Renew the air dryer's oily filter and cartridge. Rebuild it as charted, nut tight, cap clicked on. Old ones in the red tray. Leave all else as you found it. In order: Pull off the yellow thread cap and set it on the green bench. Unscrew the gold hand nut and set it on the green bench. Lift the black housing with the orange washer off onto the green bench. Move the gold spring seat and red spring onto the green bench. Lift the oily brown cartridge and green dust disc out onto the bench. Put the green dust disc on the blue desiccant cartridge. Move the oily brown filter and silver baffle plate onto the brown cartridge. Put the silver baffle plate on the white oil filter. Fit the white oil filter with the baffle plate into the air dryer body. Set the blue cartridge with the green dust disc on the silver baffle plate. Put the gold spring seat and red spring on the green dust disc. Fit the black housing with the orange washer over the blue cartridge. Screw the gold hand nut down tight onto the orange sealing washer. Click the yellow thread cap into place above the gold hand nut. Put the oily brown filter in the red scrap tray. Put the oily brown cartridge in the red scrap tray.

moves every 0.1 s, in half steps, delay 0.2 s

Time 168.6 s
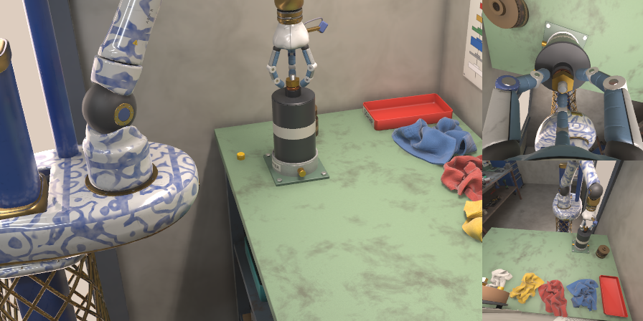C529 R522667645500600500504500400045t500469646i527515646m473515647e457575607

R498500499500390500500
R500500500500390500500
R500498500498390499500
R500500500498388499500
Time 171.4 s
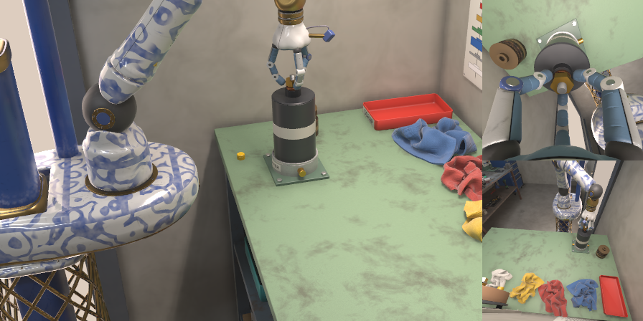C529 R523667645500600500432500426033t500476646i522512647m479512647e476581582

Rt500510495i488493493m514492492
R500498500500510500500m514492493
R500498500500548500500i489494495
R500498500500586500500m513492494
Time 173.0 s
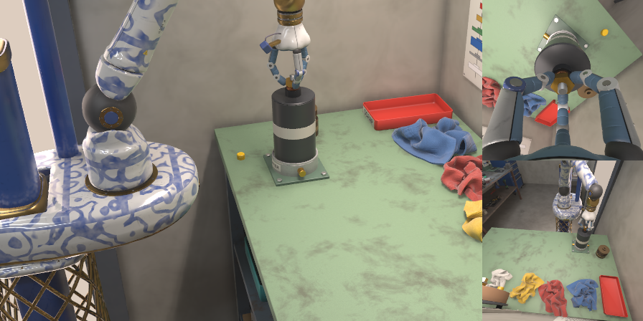C529 R522668645500600500472500596026t500479645i518510645m482511646e466576593

R501496498502606501500m517487490
R501496498502600501500
R498496499500578500500
R498496499500558500500t500511495i485494493m513488492
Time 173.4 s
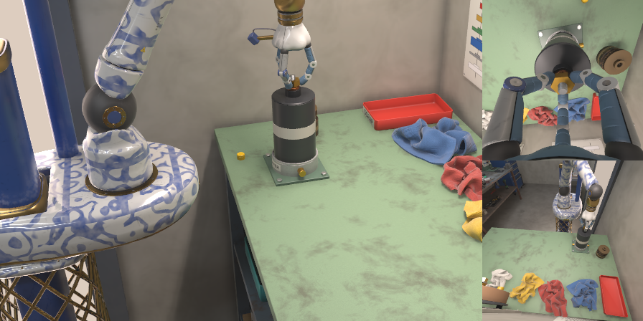C529 R523668645500600500556500583026t500479646i519510646m482511646e464575597

R500496497500550500500t500513494i482493491m515487490
R500496497500550500500m516486490
R500496500500550500500t500512495i483494492m514487491
R500496500500548500500t500513494i481493491m516486490
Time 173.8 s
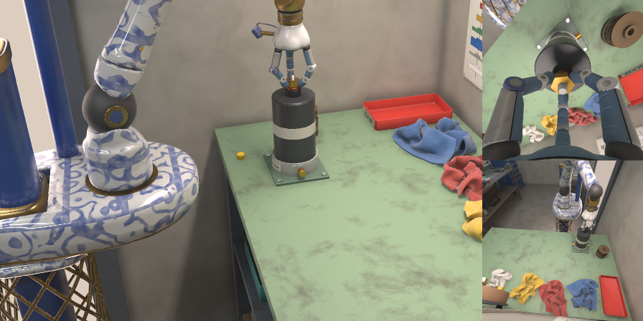C529 R523668645500600500587500550027t500479646i519510646m482511646e462575599

R498496499500548500500
R498496499500546500500m515485490
R498496499500534500500
R500498500500486500500i480495490m514484490
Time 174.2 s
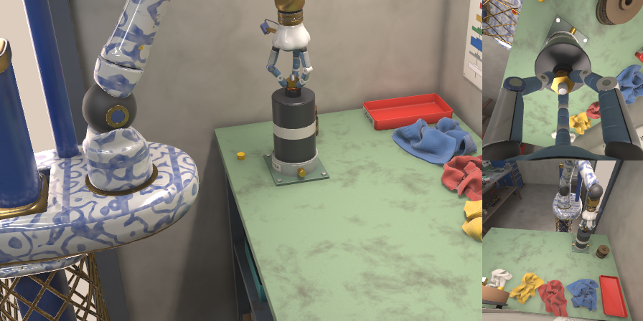C529 R523668645500600500598500520027t500478646i519509646m483512646e462575600

hold
R498498499500490500500
hold
hold
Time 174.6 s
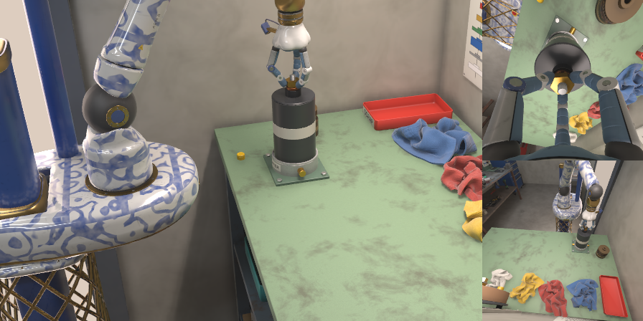C529 R523668645500600500598500518026t500478646i518510645m482510646e462575600

R498498499500514500500t500517491i477491487m520483486
R498498499500528500500t500527484i466484476m532477474
R498498499500534500500t500531480i462482470m535474468
R500498500500534500500i461483469
R500498500500534500500
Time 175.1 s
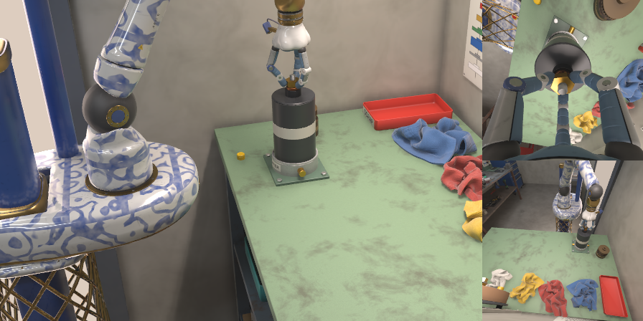C529 R523668645500600500599500512026t500479645i519510645m482511646e461575601

R500498500500532500500m533472469
R500498500500526500500
R500498500500518500500
R500498500500514500500i458486469m530470469
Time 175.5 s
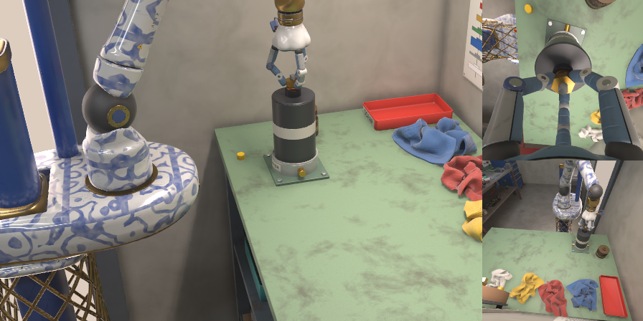C529 R522668645500600499599500485025t500479645i520508645m485513645e461575602

R499498502500512500500
R499498502500514500500
R500498500500514500500i458488469m530469469
R502498501500514500500
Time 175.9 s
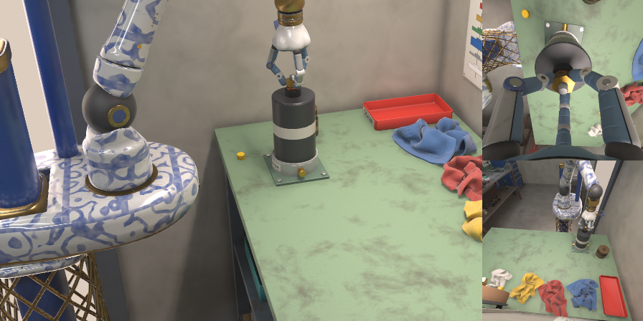C529 R522668645500600499597500476025t500479645i521507645m485513645e460575602

R502498501500514500500
R502498501500514500500t501530481i457489469m529468469
R500498503500514500500
R500500500500498500500
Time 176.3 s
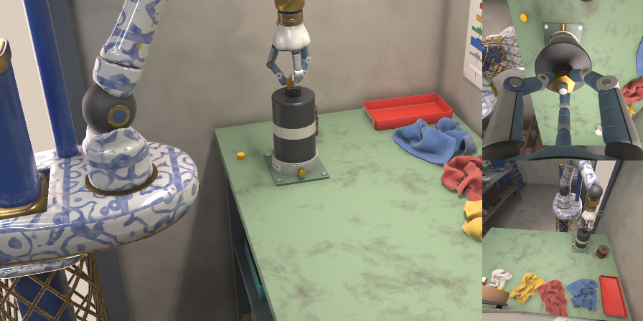C529 R522668645500600499595500469025t500479645i521507645m485513645e460575602

Rt501530481i457490469m529467469
hold
hold
Rt501530481i457489469m529467468
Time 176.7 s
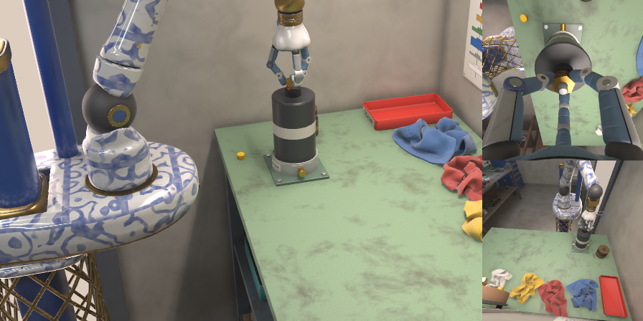C529 R522668645500600500595500469025t500479645i520508645m485512645e460575602

Rt501525486i462489475m526471475
R500500500500500500500t500510496i485495494m510487494
R500500500500496500500t500499500i500500501m500500501
R500500500500494500500t500499500i501501500m499501500
R500500500500494500500t500499500i501501500m499501500
Rt500499499i501501499m498501499
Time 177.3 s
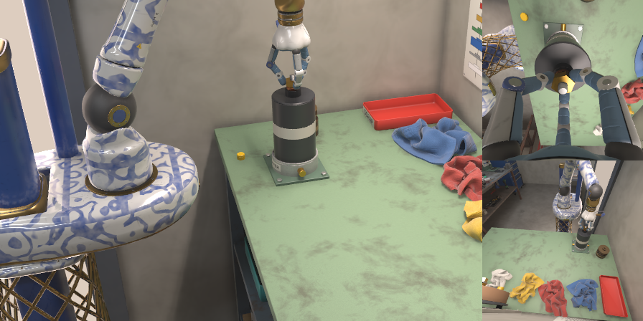C529 R522668645500600500596500472029t500477646i522508646m484513646e460575602

Rt500495500i503503500m495502500
Rt500492500i505506500m491503500
Rt500493501m492502500
R500496500t500497501i502504500m495500500
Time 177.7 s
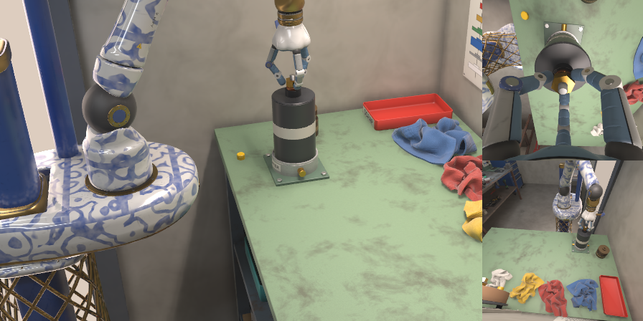C529 R522668645500600500596500474035t500474645i524510646m480515646e460575602

R500472500i501502501
R499444502i499500501m500499501
R489442505i500501500m499500500
R477460508t500504499i495497498m505497499
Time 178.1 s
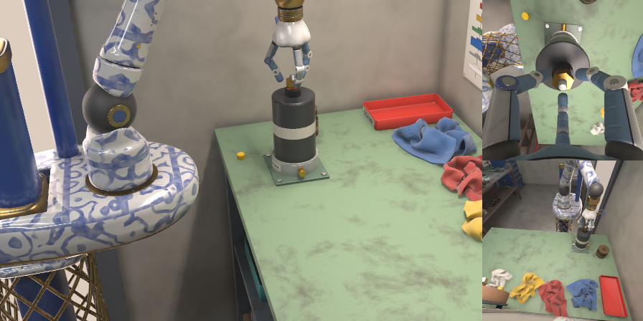C529 R523665645500600500596500474045t500469646i527515646m474516646e460574602

R453496513t500501500i498499500m501499500
R431530517t500501500i498499500m502499500
R424554520t500505499i493496498m507496498
R429568520t500500501i500500501m499500500
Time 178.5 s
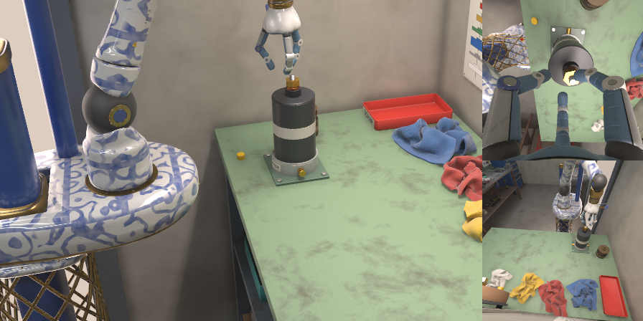C529 R517658647500600500596500473040t500471646i524514646m476514646e455572600

R437578519t500504499i494497498m506497498
R442584520t500499501i502501501m497501501
R446586520
R452588522
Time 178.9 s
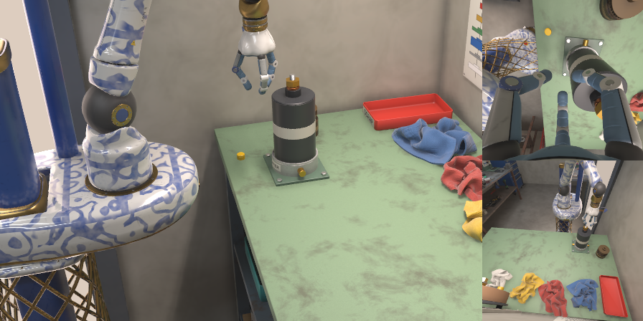C529 R500674651500600499596500474034t500474646i521512645m479512645e450570601

R459592522i502501501
R465594524
R473596525
R481594523
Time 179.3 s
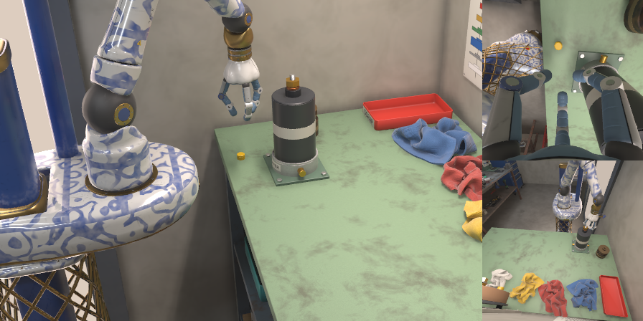C529 R490694656500600499596500474038t500473647i523513646m477513646e454574609

R489582519
R495562514
R498534506
R500512503
